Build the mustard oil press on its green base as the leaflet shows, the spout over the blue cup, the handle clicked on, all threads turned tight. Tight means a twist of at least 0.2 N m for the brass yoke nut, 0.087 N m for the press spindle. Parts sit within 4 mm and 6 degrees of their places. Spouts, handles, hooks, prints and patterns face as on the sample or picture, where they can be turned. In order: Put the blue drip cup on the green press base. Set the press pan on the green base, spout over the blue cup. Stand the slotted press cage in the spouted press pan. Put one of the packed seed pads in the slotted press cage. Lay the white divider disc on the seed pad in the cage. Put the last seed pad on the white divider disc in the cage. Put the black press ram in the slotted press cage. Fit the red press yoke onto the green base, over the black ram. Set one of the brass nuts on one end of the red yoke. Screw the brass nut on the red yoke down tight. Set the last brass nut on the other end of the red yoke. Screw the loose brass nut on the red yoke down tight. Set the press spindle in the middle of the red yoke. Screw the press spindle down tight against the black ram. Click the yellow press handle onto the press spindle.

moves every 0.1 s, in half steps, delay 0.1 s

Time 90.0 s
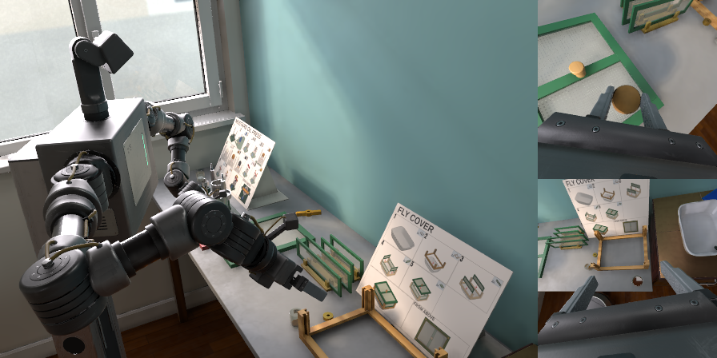C525 R510660469554574539558500418110e418617413 L457738655568571480471500404046e404653723

L456482606500476500500
L454476605501478498500
L454470602501478498500
L452464601502476501500
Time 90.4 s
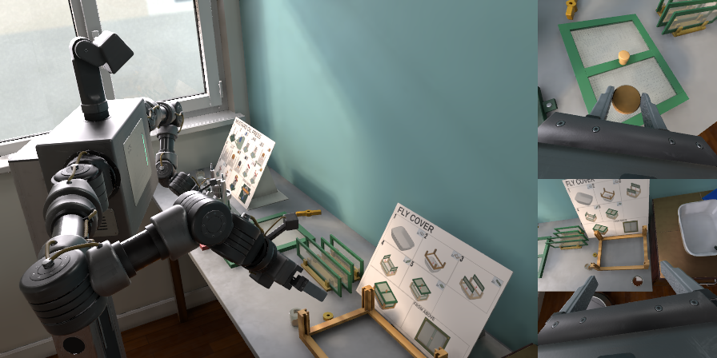C525 R510660469554574539558500418110e418617413 L448734676570570491487500401046e396640728

L453454596500476500500
L453446592500478500500
L456442591500478500500
L456444591500478500500
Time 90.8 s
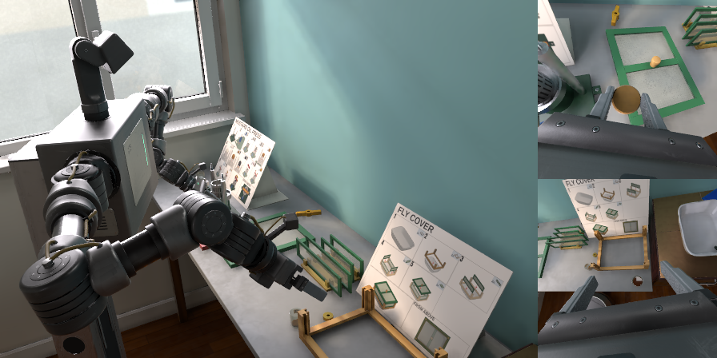C525 R510660469554574539558500418110e418617413 L438724696571571502503500400046e390623730

L461448595500476500500e471418497
L468454595500478500500e469422493
L483468591500480500500
L495482581502482501500
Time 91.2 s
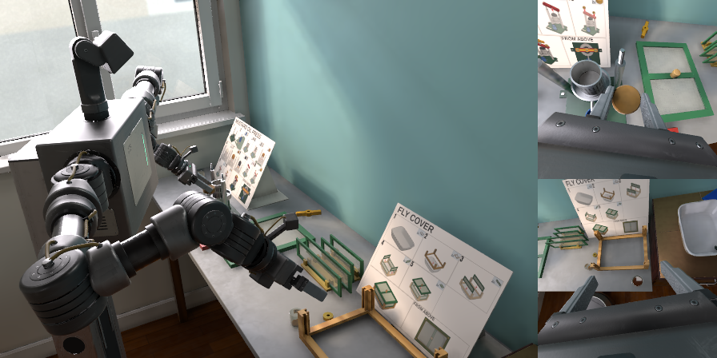C525 R510660469554574539558500418110e418617413 L431714714570571513519500402046e384607729

L505494567502486501500
L508500555500488500500
L508502537
L505500525500496500500
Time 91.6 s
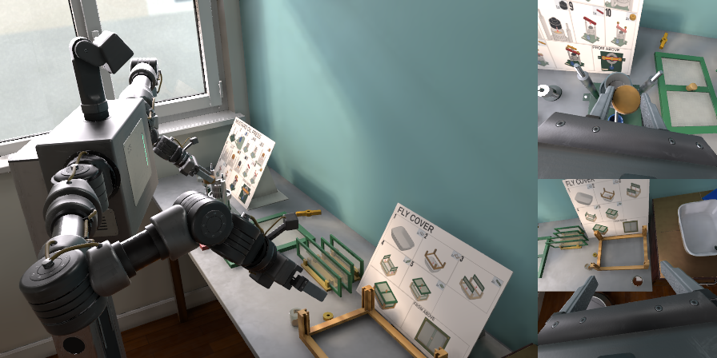C525 R510660469554574539558500418110e418617413 L432713727568571520528500404046e384603728

L502500511
L501500506501498498500
hold
hold
